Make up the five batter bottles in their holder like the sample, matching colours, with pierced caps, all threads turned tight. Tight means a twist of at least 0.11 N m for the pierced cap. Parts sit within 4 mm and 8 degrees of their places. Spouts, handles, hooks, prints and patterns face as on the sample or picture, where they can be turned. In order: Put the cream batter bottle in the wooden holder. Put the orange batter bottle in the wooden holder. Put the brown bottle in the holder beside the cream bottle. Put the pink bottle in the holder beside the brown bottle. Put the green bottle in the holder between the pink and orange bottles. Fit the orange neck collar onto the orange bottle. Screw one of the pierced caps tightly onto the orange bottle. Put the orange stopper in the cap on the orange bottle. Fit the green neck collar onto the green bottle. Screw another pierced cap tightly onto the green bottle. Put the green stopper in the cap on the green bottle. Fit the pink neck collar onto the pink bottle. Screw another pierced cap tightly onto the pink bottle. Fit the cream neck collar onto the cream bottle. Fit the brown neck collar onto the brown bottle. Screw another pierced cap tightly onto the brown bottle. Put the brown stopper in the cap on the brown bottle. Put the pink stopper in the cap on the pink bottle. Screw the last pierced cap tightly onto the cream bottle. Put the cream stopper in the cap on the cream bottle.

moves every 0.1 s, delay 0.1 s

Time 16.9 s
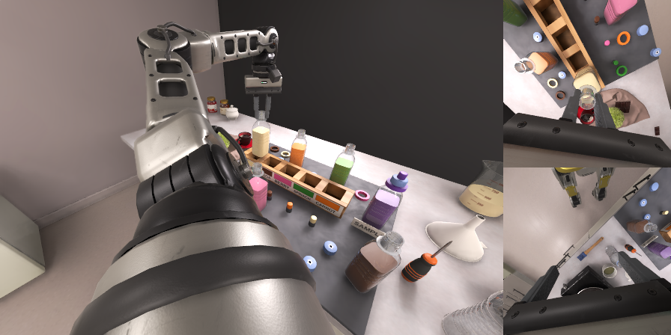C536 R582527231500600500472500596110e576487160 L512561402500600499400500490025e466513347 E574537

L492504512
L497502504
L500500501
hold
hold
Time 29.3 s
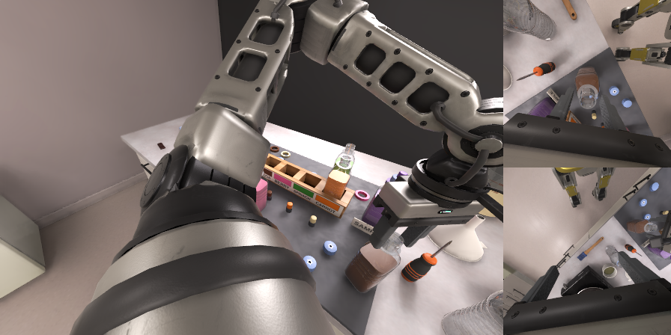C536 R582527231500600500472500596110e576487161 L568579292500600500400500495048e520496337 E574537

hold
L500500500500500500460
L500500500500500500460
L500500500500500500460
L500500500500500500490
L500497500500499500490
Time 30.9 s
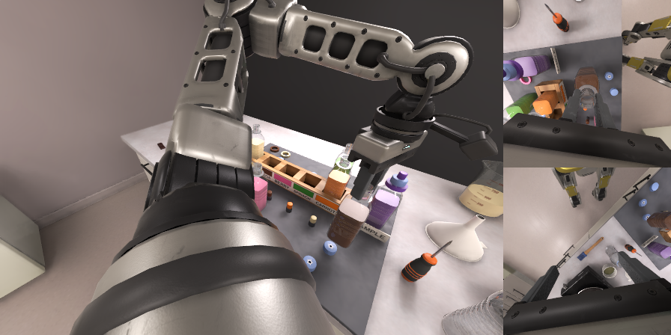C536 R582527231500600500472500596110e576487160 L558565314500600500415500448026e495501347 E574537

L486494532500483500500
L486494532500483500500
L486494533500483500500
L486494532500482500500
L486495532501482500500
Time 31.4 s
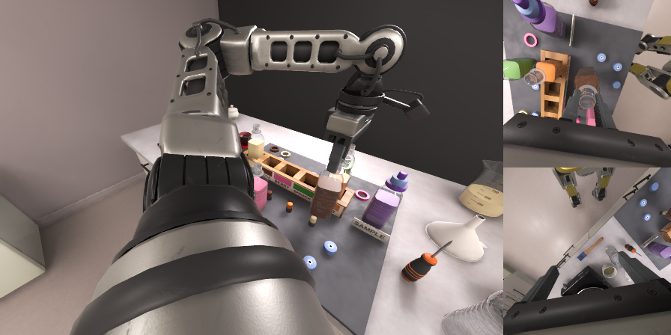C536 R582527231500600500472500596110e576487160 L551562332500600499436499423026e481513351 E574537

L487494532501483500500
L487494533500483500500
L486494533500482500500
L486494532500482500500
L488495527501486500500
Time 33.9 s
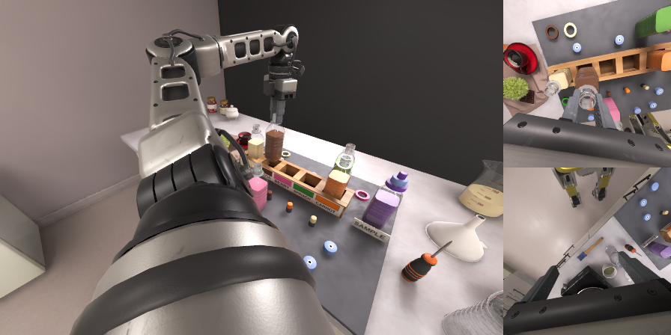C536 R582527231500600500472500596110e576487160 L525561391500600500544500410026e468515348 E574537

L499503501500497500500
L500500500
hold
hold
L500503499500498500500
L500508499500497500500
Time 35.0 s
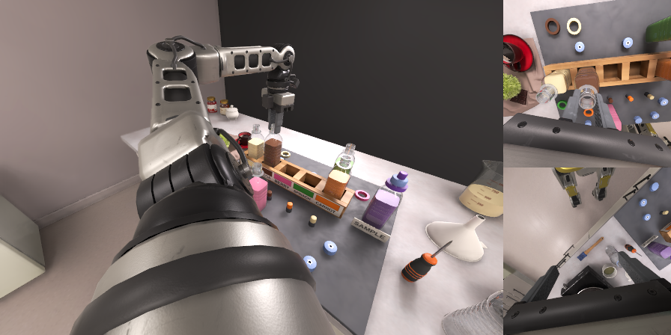C536 R582527231500600500472500596110e576487160 L525572391500600500549500413026e467517349 E574537

L500511499
L500506500
L500501500
hold
L499500500
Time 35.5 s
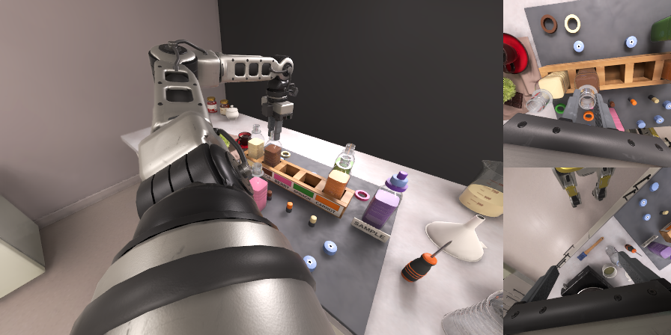C536 R582527231500600500472500596110e576487161 L525576391500600500548500413026e467518349 E574537

hold
L500501500500499500522
L500501500
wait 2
L500499500
L500492499
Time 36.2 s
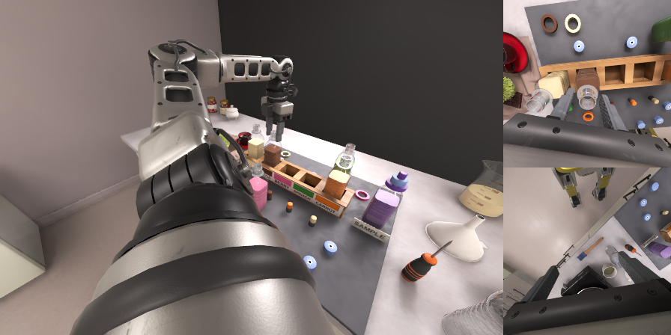C536 R582527231500600500472500596110e576487161 L525576391500600500549500413048e467518349 E574537

L498485496
L494478484
L491475471
L487479461
L484487454
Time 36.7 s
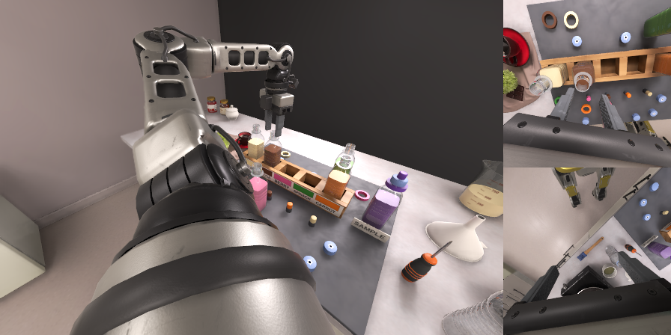C536 R582527231500600500472500596110e576487161 L522566383500600501549500413048e460509343 E574537

L483493451
L482497451
L483501451
L484505452
L486512460
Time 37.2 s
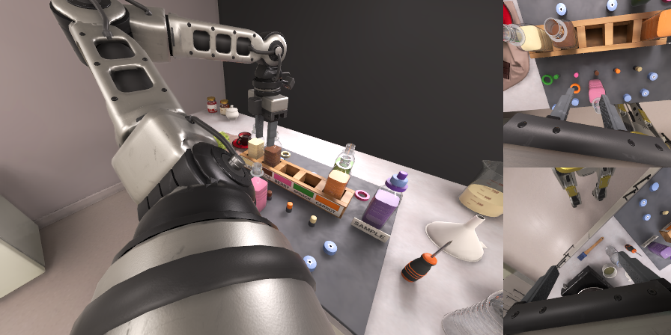C536 R582527231500600500472500596110e576487161 L513564357500600501549501413048e445501328 E574537

L490518471
L495516485
L499510495
L500505499
hold
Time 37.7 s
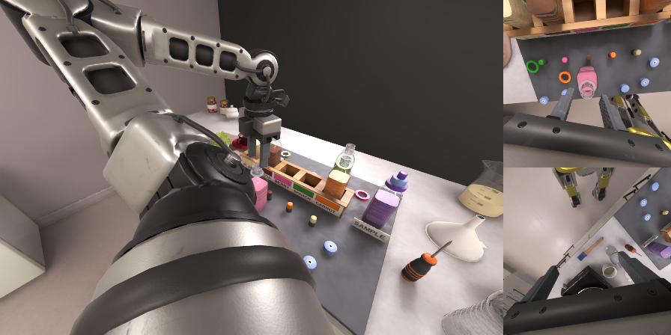C536 R582527231500600500472500596110e576487161 L509571346500600500549500413048e442501324 E574537

hold
hold
hold
L500505500
L499510500
L499513500
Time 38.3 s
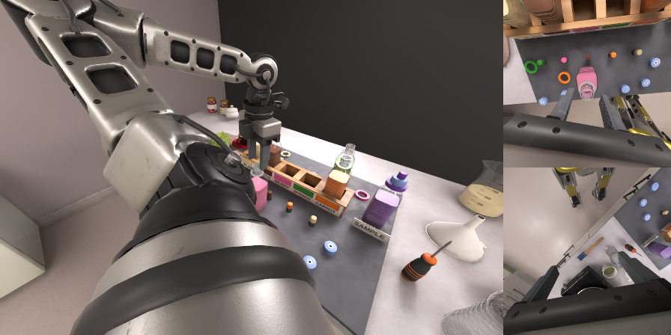C536 R582527231500600500472500596110e576487161 L509573346500600500549500413048e442501324 E574537

L500514500e501505505
L500513500
L500510500
L500505500
hold
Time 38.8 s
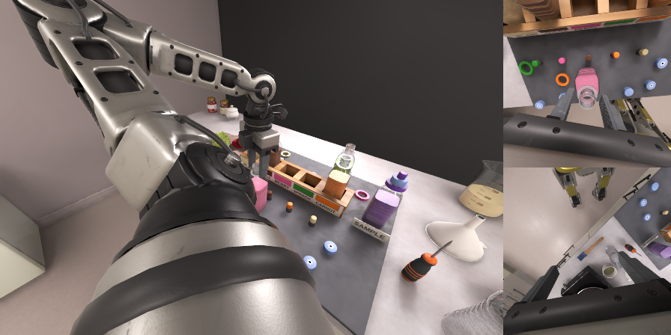C536 R582527231500600500472500596110e576487161 L509579346500600500549500413048e443503326 E574537

L500500500
hold
L500500500500500500460
L500500500500500500460
L500500500500500500470
hold
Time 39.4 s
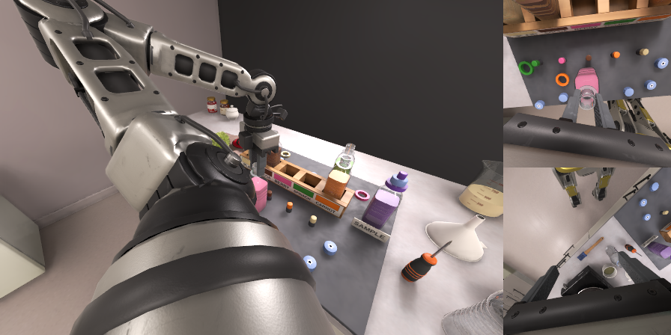C536 R582527231500600500472500596110e576487161 L509579346500600500549500413026e443503326 E574537

L500499500
L500492501
L502483502
L508473508
L516466515
L524468523
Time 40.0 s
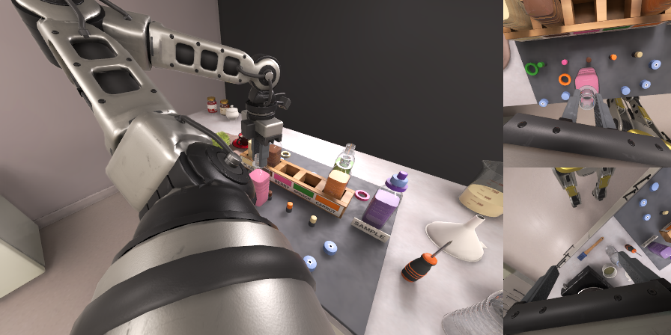C536 R582527231500600500472500596110e576487161 L513569349500600500549500413026e445502328 E574537

L529475529
L533483533
L534488534
L535492534
L534494534
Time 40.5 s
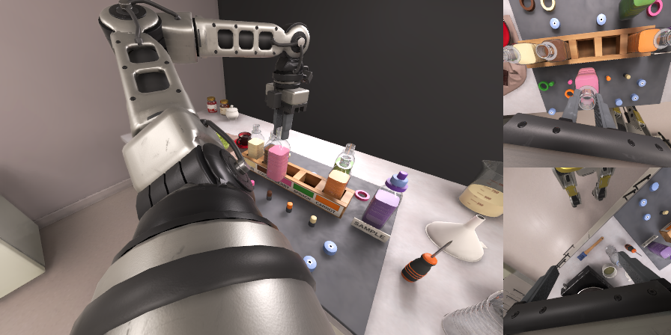C536 R582527231500600500472500596110e576487160 L530560366500600500549500413026e462507343 E574537

L531500531500499500500
L525505525
L515507515501499499500
L507506507
L502503502
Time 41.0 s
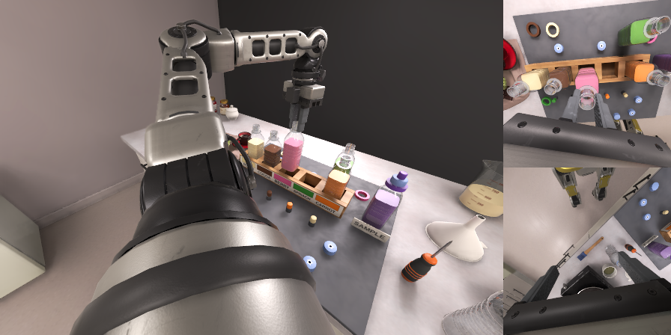C536 R582527231500600500472500596110e576487160 L541562378500600500551500414026e474512349 E574537

hold
hold
hold
L500504499
L499510499
L499515499
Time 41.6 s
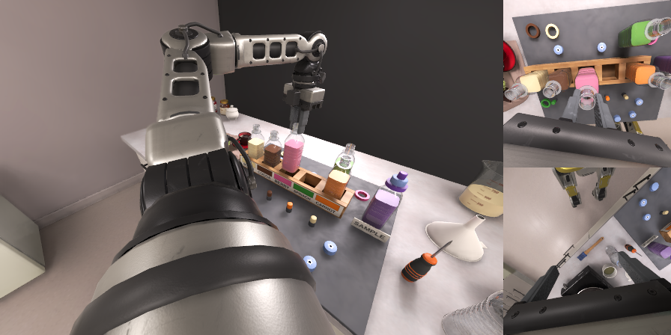C536 R582527231500600500472500596110e576487161 L541565378500600500550500414026e474513350 E574537

L500517500500499500500
L500518500
L500518500
L500515500
L500511499
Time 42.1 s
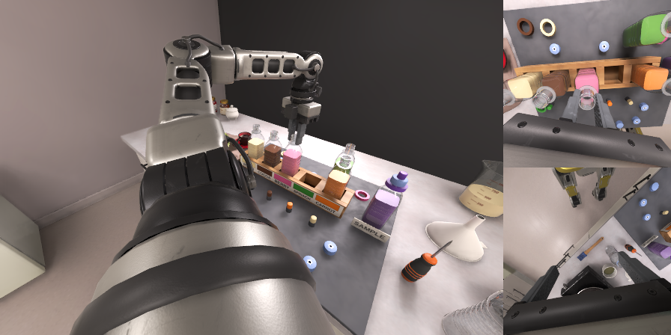C536 R582527231500600500472500596110e576487160 L541575378500600500551500414026e474517351 E574537

L500505499
hold
hold
L500500500500500500523
hold
hold
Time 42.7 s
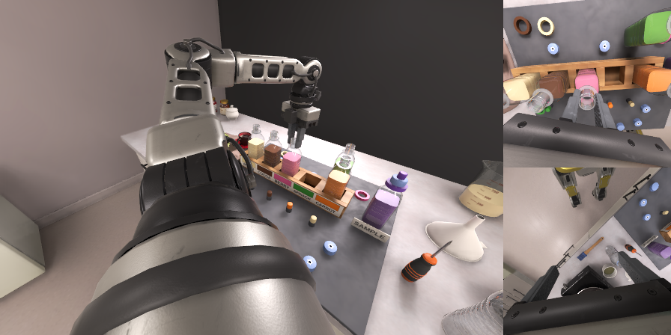C536 R582527231500600500472500596110e576487161 L541576378500600500551500414049e474517351 E574537

hold
L500499500
L500494500500499500500
L503486500500497500500
L514478499500493500500
L527475498500489500500
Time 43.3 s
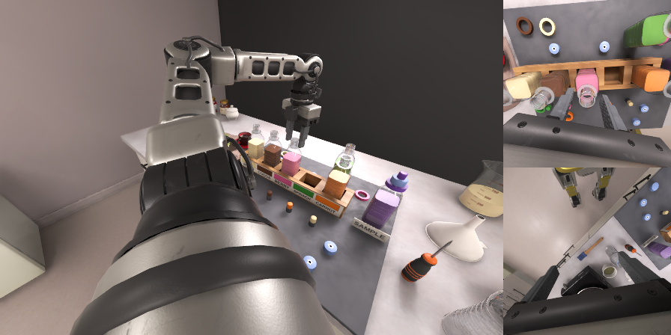C536 R582527231500600500472500596110e577487161 L542572378500600500554500416049e476515351 E574537

L539480496500487500500
L547487495500487500500
L551493494500486500500
L551497494500486500500
L551501495500486499500
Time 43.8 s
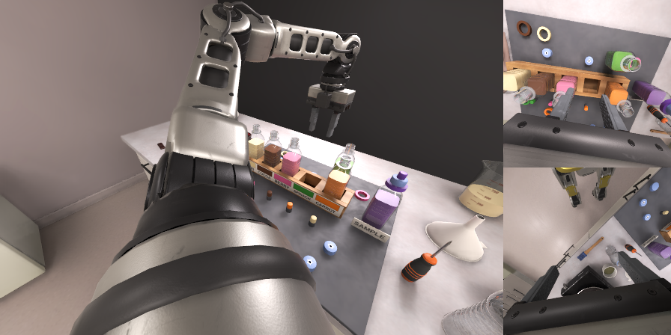C536 R582527231500600500472500596110e576487161 L565564375499600500573501432049e502502347 E574537

L548506496500486499500
L539514496500487499500
L527518498500490500500
L514515500500494500500
L505510501501496499500
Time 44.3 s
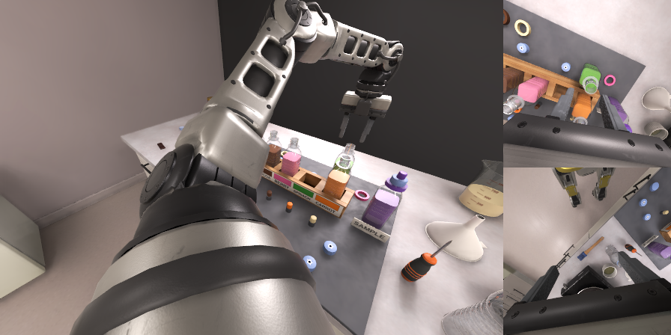C536 R582527231500600500472500596110e576487161 L585570373499600499586500449049e522505342 E574537

hold
L499501500
hold
hold
hold
L499504501
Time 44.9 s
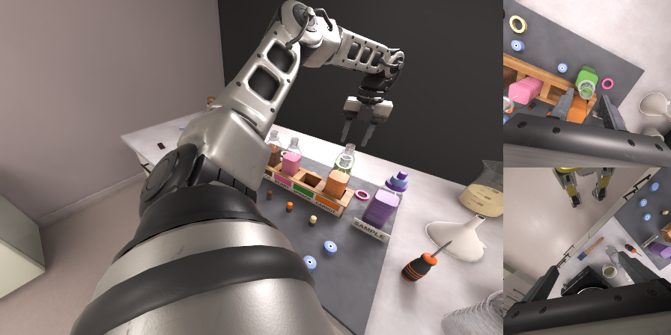C536 R582527231500600500472500596110e576487161 L586571373500600500587500451049e522505342 E574537

L499509501
L499514501
L500515501
L500513500
L500510500
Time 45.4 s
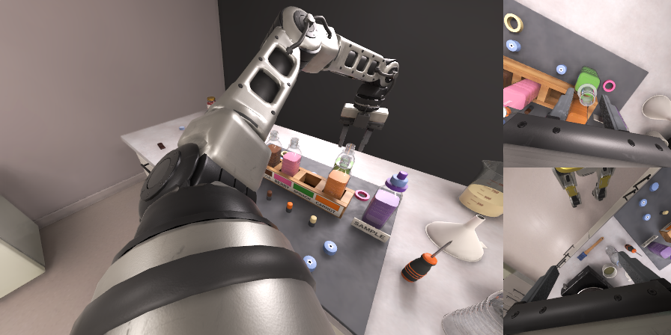C536 R582527231500600500472500596110e576487161 L586578373500600500587500451049e522507343 E574537

L500505500
L500502500
hold
hold
L500499500500500500460
L500499500500500500460
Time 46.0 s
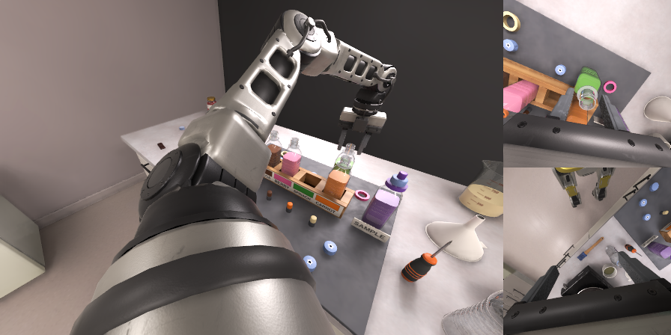C536 R582527231500600500472500596110e576487161 L586579373500600500587500451038e522508343 E574537

L500500500500500500462
L500500500
L500499500
L499493501
L498484502500501500500
L493473507500502500500
L487465511500502500500
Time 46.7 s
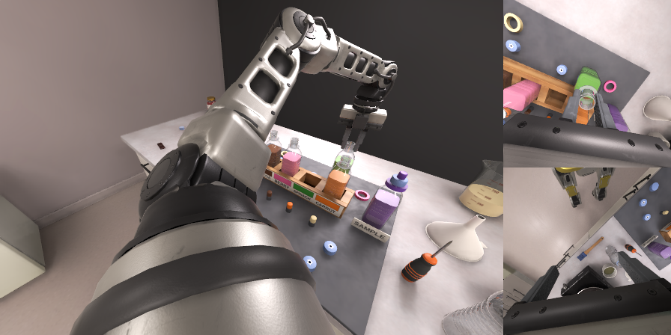C536 R582527231500600500472500596110e576487160 L585575374500600500587500450026e521506342 E574537

L480462516500502500500
L473465515500503500500
L467474503500503500500e464491507
L464482487500503500500
L465491474
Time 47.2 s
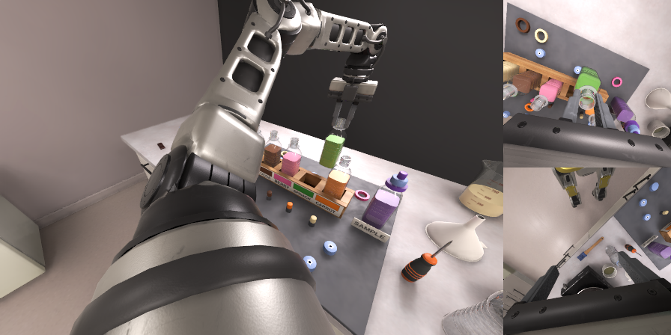C536 R582527231500600500472500596110e576487160 L571558378500600500584500446026e505500345 E574537

L467499468500502500500
L473508470499503500500
L480513477
L489513487499501500500
L496509495
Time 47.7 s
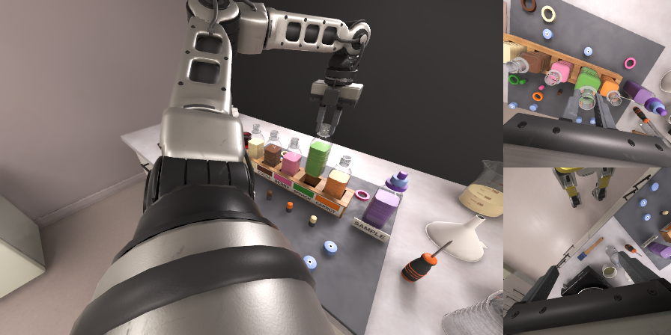C536 R582527231500600500472500596110e576487161 L557561365500600500582500443026e487502347 E574537

hold
L500500499
hold
hold
L500504501500499500500
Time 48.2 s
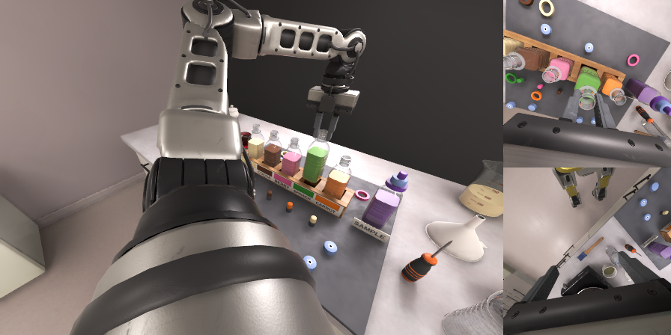C536 R582527231500600500472500596110e576487161 L556563364500600500582500442026e486503347 E574537

L499510501500498500500
L499516501
L500517500
L500518499
L500518500
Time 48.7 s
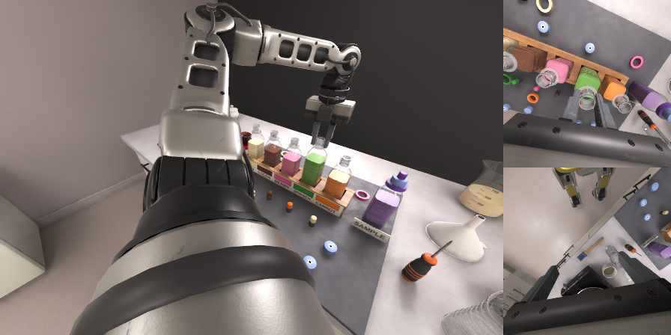C536 R582527231500600500472500596110e576487161 L556571364500600500583500444026e486505349 E574537

L500515500
L500511500
L500506499
hold
hold
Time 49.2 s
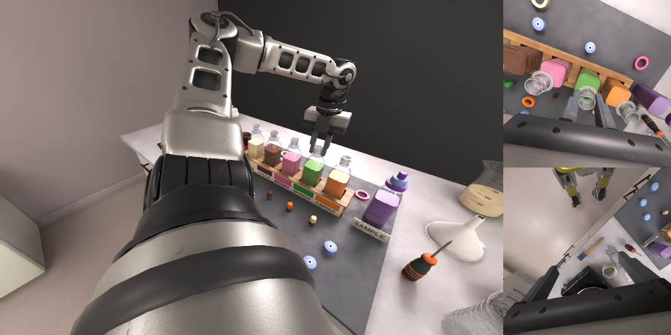C536 R582527231500600500472500596110e576487161 L556576364500600500583500444026e487507350 E574537

hold
L500501500500499500534
hold
hold
hold
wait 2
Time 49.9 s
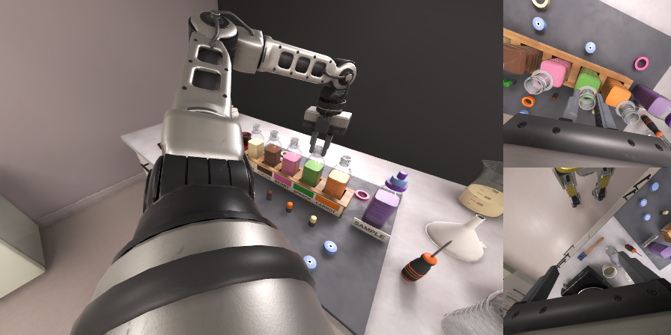C536 R582527231500600500472500596110e576487161 L556576364500600500583500445030e487507350 E574537

hold
L500500500
L500496500
L499489501
L494479500500499500500
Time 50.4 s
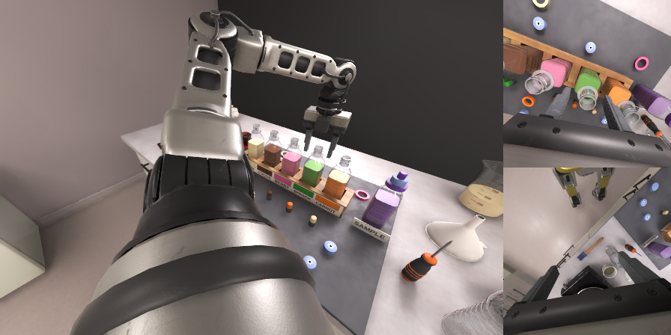C536 R582527231500600500472500596110e576487161 L556574364500600500583500445060e487506349 E574537

L485472498500498500500
L474477497500497500500
L464493497500497501500e465504495
L458508497500497501500e463495488
L455518496500497501500e463489482
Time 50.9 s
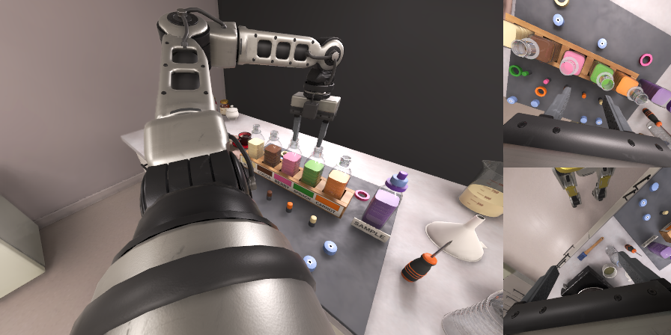C536 R582527231500600500472500596110e576487160 L541567363500600500586500449060e471506346 E574537

L454524495500497500500e465489480
L454527496499497500500
L454528497499496501500
L454529496500496501500
L455529496500496501500
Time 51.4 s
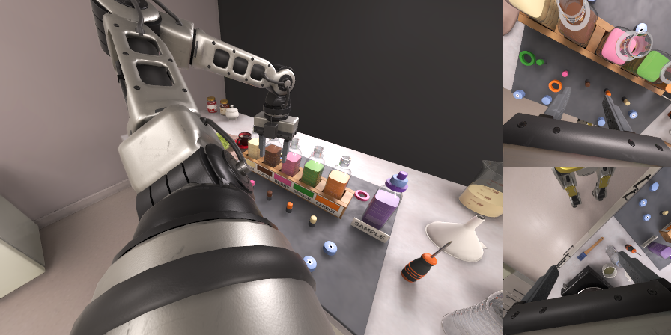C536 R582527231500600500472500596110e576487160 L517582361500600500589500454060e455500335 E574537

L457530496500496501500
L459533497500497500500
L462536497500497500500
L467537497500497501500
L477536497500497501500
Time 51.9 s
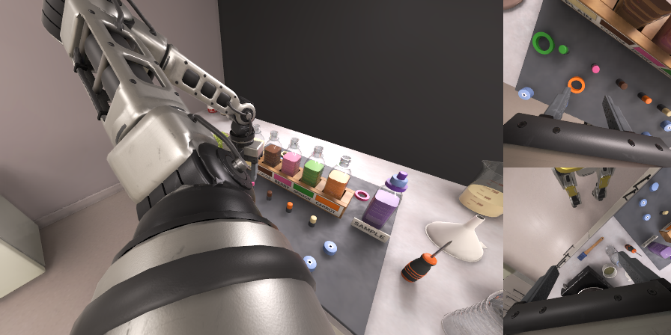C536 R582527231500600500472500596110e577487161 L496600359500600500592500460060e449499329 E574537

L486531498500497500500
L493521500
L497511500
L499504500
L500501500
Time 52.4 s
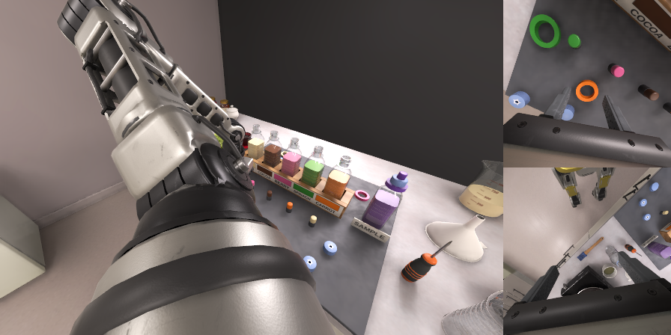C536 R582527231500600500472500596110e576487161 L492610359500600500593499463060e451502333 E574537

hold
hold
hold
L500506500
L500512500
L500514501
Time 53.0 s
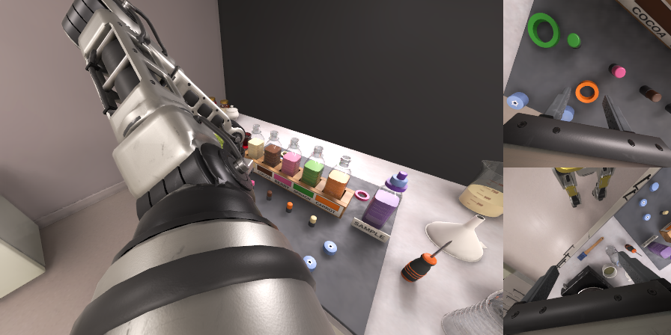C536 R582527231500600500472500596110e576487161 L492613359500600500593500463060e452503334 E574537

L501513500
L500508500
hold
hold
hold
L500499500500500500460
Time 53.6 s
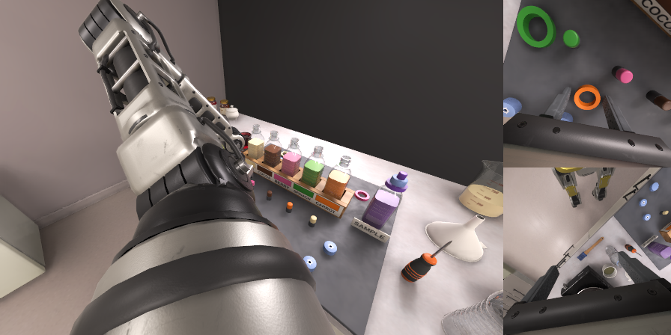C536 R582527231500600500472500596110e576487161 L492616359500600500593500463060e453505336 E574537

L500500500500500500460
L501500500500500500460
L500500500500500500490
L502496500500500500490
L505489499500500500490
L515480498
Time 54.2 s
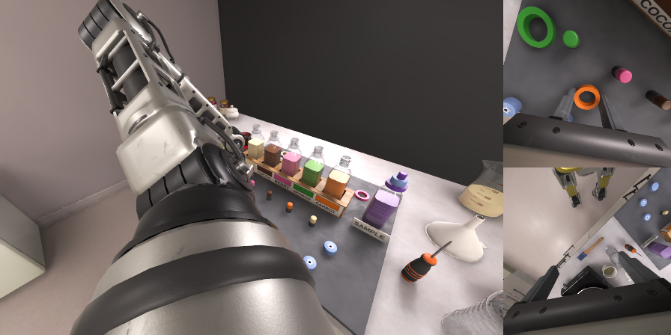C536 R582527231500600500472500596110e576487160 L492615359500600500593500463044e453504336 E574537

L529472497
L538468496
L543467495
L546467495500499500500
L546468495500498500500
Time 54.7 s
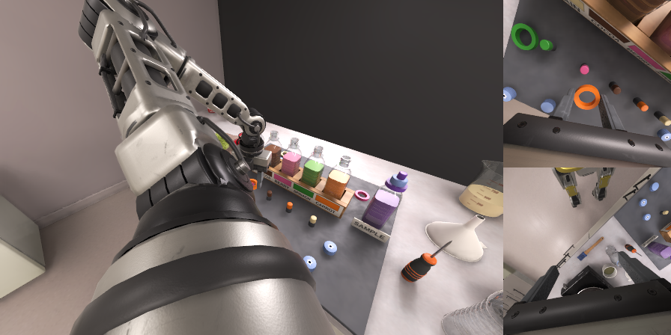C536 R582527231500600500472500596110e576487161 L510599357500600500593500463044e456502337 E574537

L546469495500497500500
L547468495500496500500
L547468496500496499500
L546469496500497499500
L541472496500497500500e527536523
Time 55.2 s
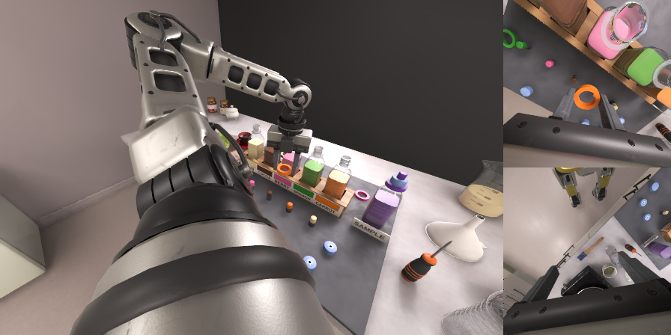C536 R582527231500600500472500596110e576487161 L535582354500600500595500469044e467511347 E574537

L532478497500497500500e525531518
L525482498500497499500e522506508
L523483498500498499500e522479499
L529481497500498499500e528462492
L539477496500497500500
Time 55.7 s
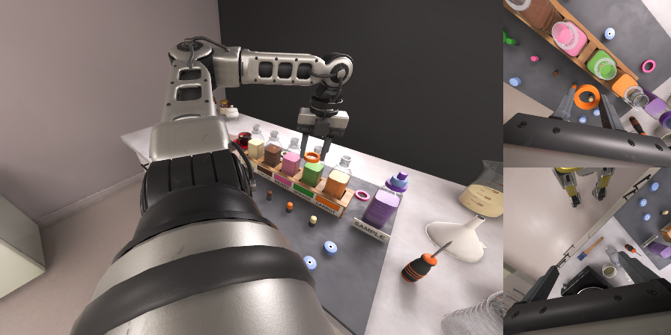C536 R582527231500600500472500596110e577488161 L551571353500600500596500473044e481510350 E574537

L545478495500497500500
L544487494500497499500
L533498496500497499500
L518505498
L506507500
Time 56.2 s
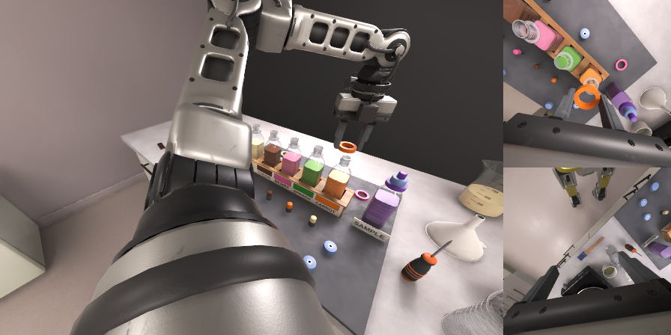C536 R582527231500600500472500596110e576487161 L571564350499600500598501479044e501498345 E574537

hold
L499502501
hold
hold
hold
L499505501
